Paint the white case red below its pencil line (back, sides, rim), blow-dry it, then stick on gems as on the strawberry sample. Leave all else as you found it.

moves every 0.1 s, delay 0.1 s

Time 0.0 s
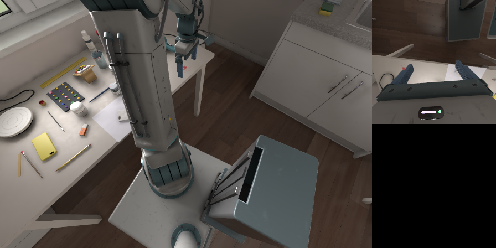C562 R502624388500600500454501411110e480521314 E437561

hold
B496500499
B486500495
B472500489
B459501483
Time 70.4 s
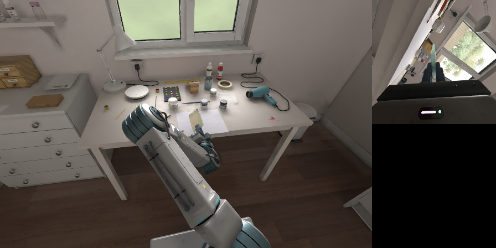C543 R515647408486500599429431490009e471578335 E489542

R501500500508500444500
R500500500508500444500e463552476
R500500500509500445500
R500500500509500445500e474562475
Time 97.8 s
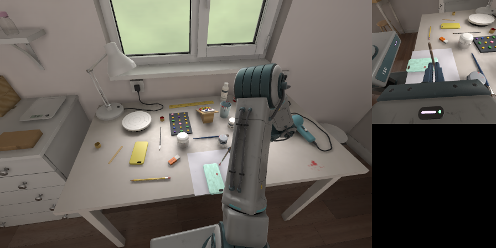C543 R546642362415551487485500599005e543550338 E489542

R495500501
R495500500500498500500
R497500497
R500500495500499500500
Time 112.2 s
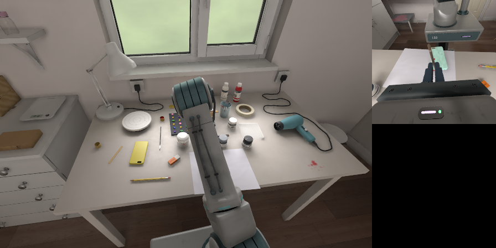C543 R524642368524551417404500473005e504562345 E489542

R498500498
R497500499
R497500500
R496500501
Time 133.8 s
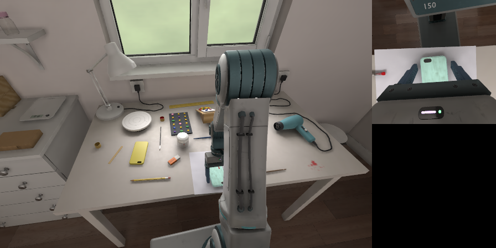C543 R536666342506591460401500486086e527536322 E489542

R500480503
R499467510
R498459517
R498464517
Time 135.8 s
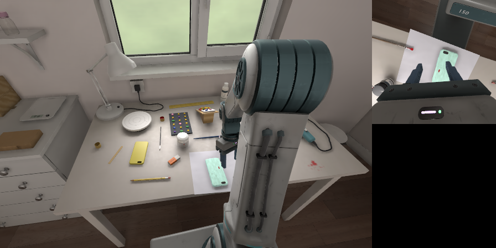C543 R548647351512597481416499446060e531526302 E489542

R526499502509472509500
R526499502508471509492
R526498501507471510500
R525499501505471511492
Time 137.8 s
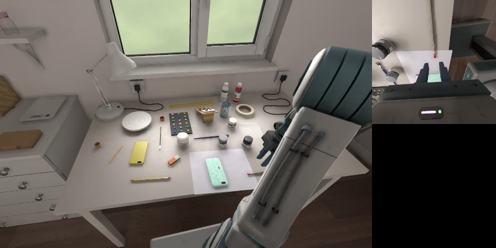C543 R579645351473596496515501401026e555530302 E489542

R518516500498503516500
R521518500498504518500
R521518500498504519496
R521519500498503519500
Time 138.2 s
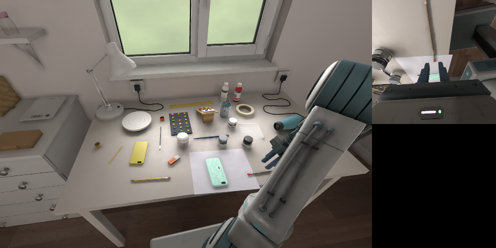C543 R585652351453588495511500401022e569538309 E489542

R520519500499503518500
R516519500499503514500
R511519500499502510500
R505516500
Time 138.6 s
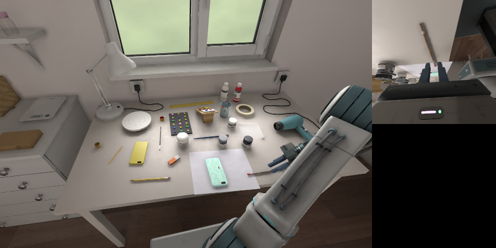C543 R593660351433574496507500400018e586553314 E489542

R502513500
R500508500
R500505500
hold
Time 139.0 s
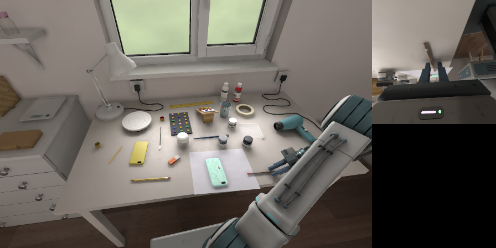C543 R595666351429571496506500400018e591559316 E489542

hold
hold
hold
R500500500
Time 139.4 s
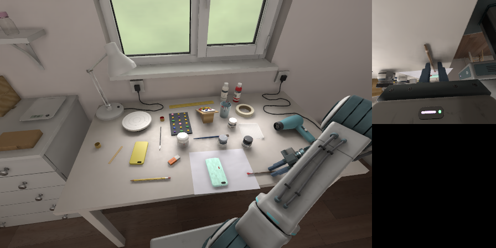C543 R595666351429571496506500400018e591559316 E489542

hold
R500499500500500500491
hold
hold
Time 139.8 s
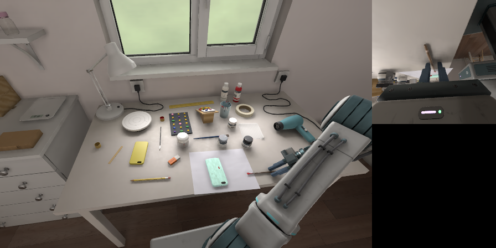C543 R595665351429571496506500400008e591559316 E489542

hold
R500500500500500500492
hold
hold
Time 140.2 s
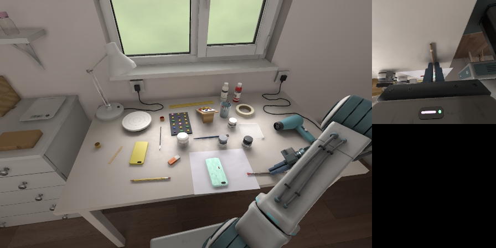C543 R595665351429571496506500400005e591559316 E489542

hold
hold
hold
hold
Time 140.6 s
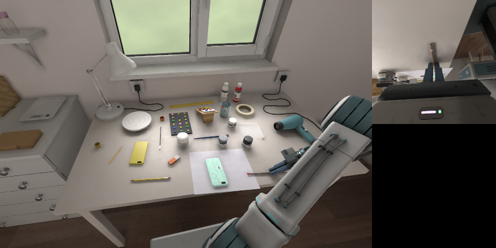C543 R595665351429571496506500400005e591559316 E489542

hold
R499495500
R498490501500500499500
R492483502500500496500
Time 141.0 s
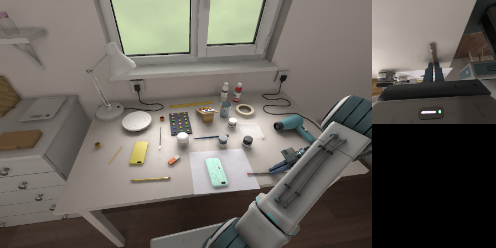C543 R595665351429571496506500400005e590558316 E489542

R484479502501500491500
R474476504501499484500
R466476505501499479500
R461477506501498476500
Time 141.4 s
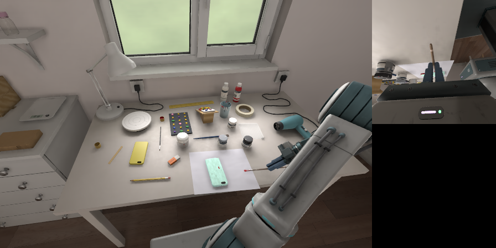C543 R589657352439579496506500400005e579547313 E489542

R460479506502498475500
R460480507502498475500
R459480507502499475500
R460481507502499475500
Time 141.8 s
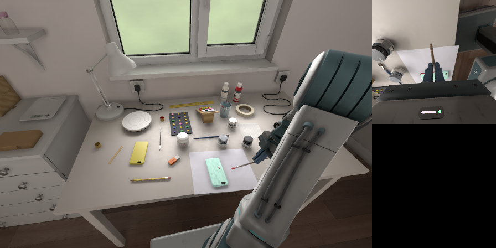C543 R572648355471596498509500400005e554531304 E489542

R460483507502498475500
R460485507502498475500
R460486507502499475500
R460488508503499475500
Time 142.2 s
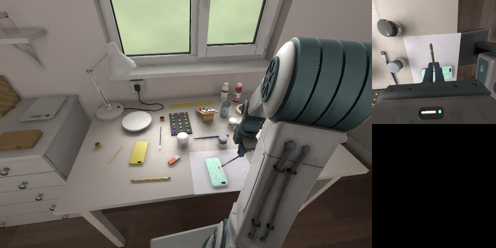C543 R553640359511599501512500401005e533524292 E489542

R460489509503499475500
R460491508504499474500
R460493508504499474500
R460496509504499475500
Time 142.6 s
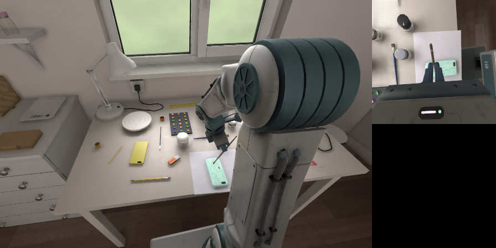C543 R538636361542591505513500401005e527524294 E489542

R461499508504499476500
R469501506503499481500
R479501504502499487500
R491500502501500494500
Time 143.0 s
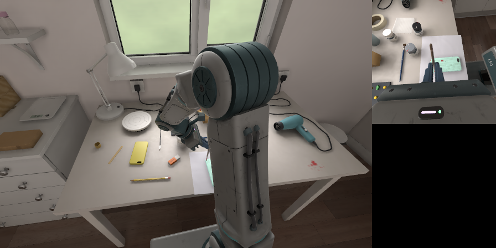C543 R523635364569572511515500401005e515529307 E489542

hold
hold
hold
hold
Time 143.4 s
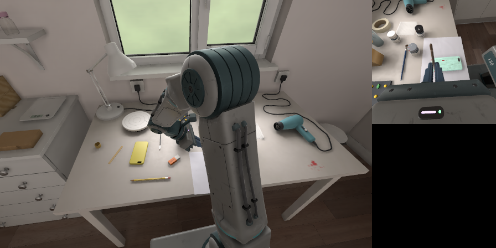C543 R520635365573568511515500401005e512531309 E489542

R500500500
hold
hold
R498500500501500498500
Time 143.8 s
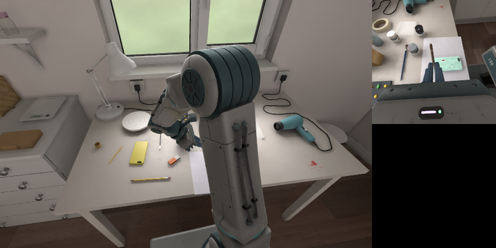C543 R520635365573568511515500401005e512531309 E489542

R495500501501500495500
R491504502502500490500
R488509503502500486500
R488513502502500487500
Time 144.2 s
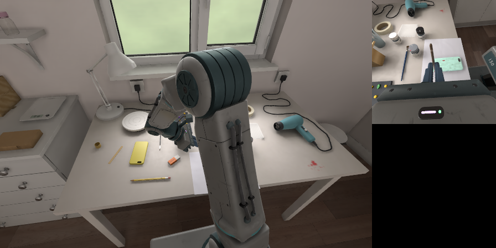C543 R518635366577562512515501401005e509533312 E489542

R491514501501500491500
R496512500501500495500
R499509500
R502505501
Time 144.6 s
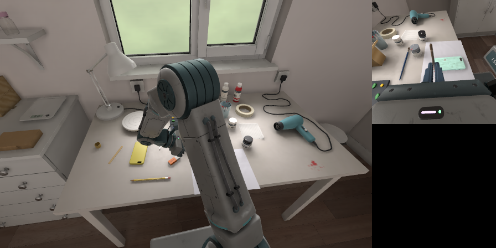C543 R514641366586550513515500401005e500541321 E489542

R504501501500501501500
R505500502500502501500
R504500501500502500500
R503500499
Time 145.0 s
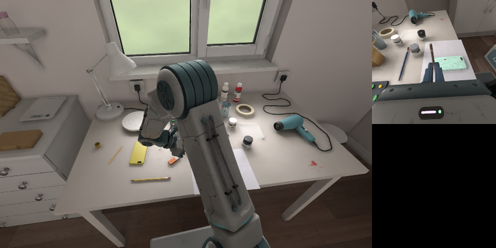C543 R515642367585551512514501401005e500541321 E489542

R502500495
R502500492500501500500
R502500490
R503500489500501500500
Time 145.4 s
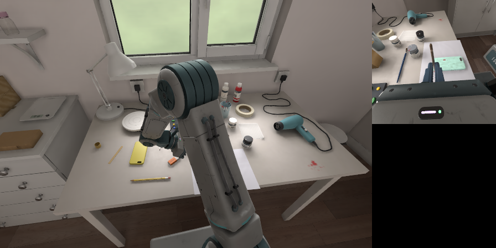C543 R516642365586550511512501401005e500541321 E489542

R503499489500501500500
R502500490
R502500490499501500500
R502500490
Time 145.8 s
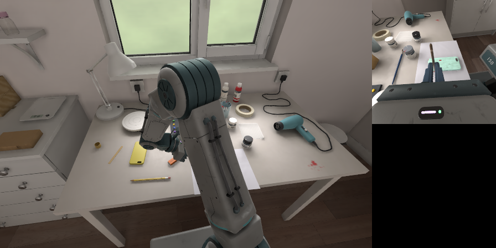C543 R518642360586550510511500401005e501539319 E489542

R503500490500501500500
R502500491
R501500492500501500500
R501500492
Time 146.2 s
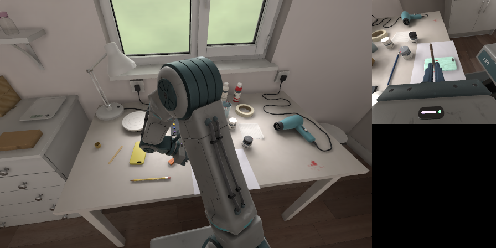C543 R518642356586550509510500401005e501538317 E489542

R502500493
R502499495
R501499497
R501500498
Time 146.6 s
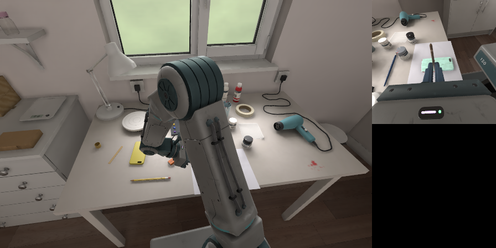C543 R519642354586550508509500400005e502538316 E489542

hold
hold
hold
hold
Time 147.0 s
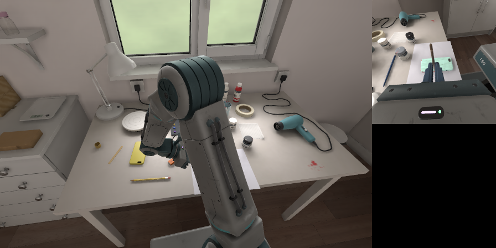C543 R519642353586550508509500400005e502538316 E489542

R501500500500500502500
R503499500500500504500
R506498500500500506500
R507498501499500507500
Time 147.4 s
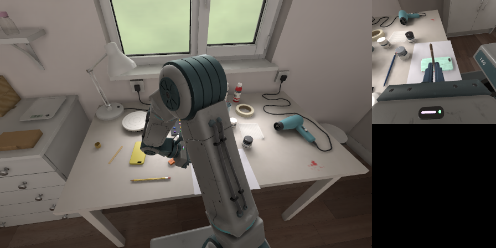C543 R520642353585553508509500400005e503536315 E489542

R506499501499500508500
R506499500499501508500
R506499500500501507500
R505499500500500505500
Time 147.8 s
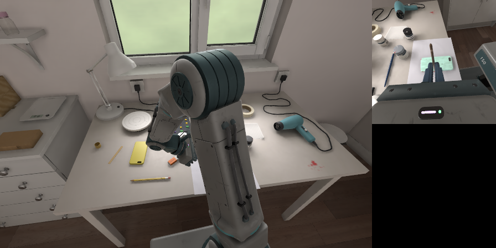C543 R522641353579562507509500400005e509533311 E489542

R503499501
R503499501499500501500
R502500504500501500500
R502500506500501500500
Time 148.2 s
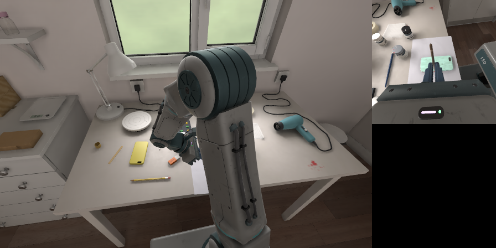C543 R524641354575565507509500400005e511531309 E489542

R500500508
R500500509
R500500509500501500500
R501500508
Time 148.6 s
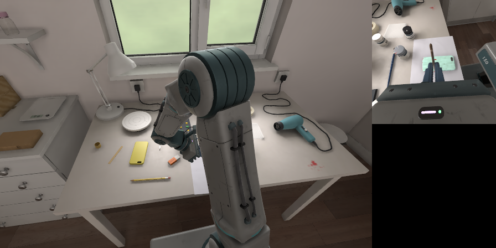C543 R524641357576565506508500400005e511532311 E489542

R501500508500501500500
R500500508
R500500508500501500500
R500500508
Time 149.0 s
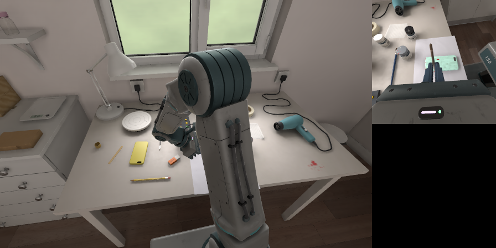C543 R524641360576565505507500400005e511533313 E489542

R501500508500501500500
R501500509500501500500
R500500509
R500500508501501500500
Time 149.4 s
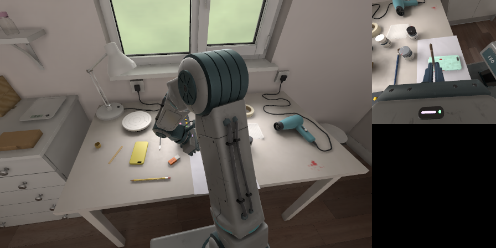C543 R525641364576565504505500400005e511534315 E489542

R500500508
R501500508500501500500
R501500508499503500500
R500500507500505500500
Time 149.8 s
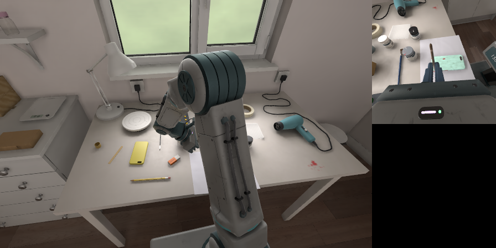C543 R525641367576565503503500400005e510536318 E489542

R500500505500507500500
R500500503500508500500
R501500501500506500500
hold
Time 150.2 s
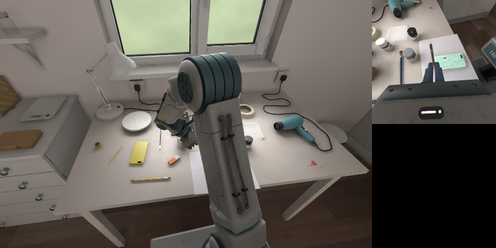C543 R525641369576565496494500400005e510538320 E489542

hold
hold
hold
R501500501500502500500
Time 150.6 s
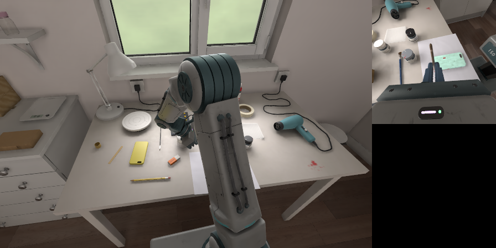C543 R525641369576565494492500400005e510538321 E489542

R502500501500504500500
R502500502500509500500
R502500502500514500500
R501500503500517500500
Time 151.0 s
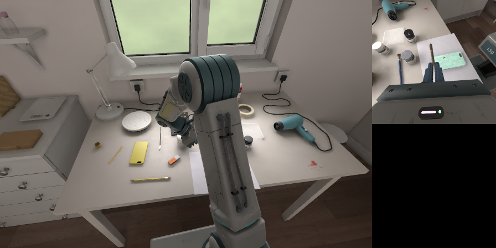C543 R526641370575565489486500401005e510539322 E489542

R502500503500518500500
R502500503500518500500
R502500503500518500500
R501500503500518500500
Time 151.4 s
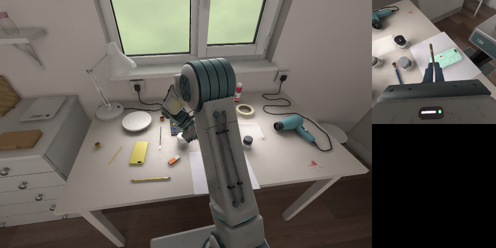C543 R526641371570565471461500408005e511543328 E489542

R502500503500518500500
R503500503500518500500
R503500502499517500500
R503500502500517500500
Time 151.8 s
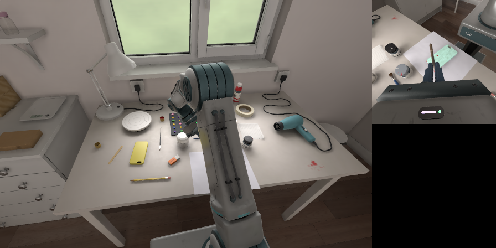C543 R527641372560565454439500421005e512547334 E489542

R503500502500518500500
R503500502500518500500
R503500502500518500500
R503500502500518500500
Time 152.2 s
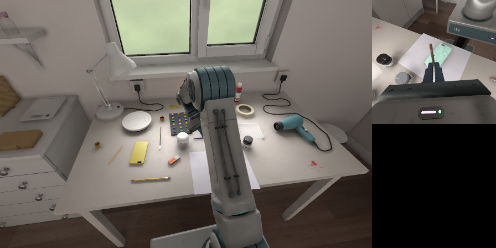C543 R528641373546565440421500439005e515551338 E489542

R504500501500518500500
R503500501500517500500
R503499502500515500500
R502495500503510501500
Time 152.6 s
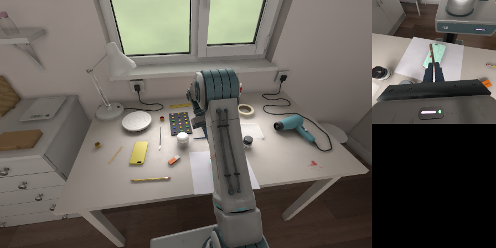C543 R529641374527565429407500464005e520554342 E489542

R502491498505504502500
R501487494507501503500
R501488494507500502500
R501492496505500501500
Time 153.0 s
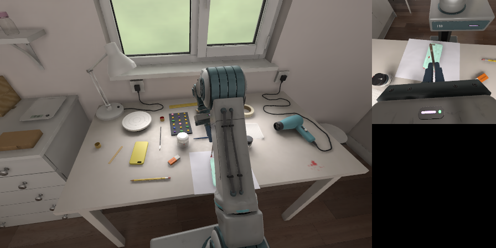C543 R530637373521571433405500470005e522548336 E489542

hold
hold
hold
hold
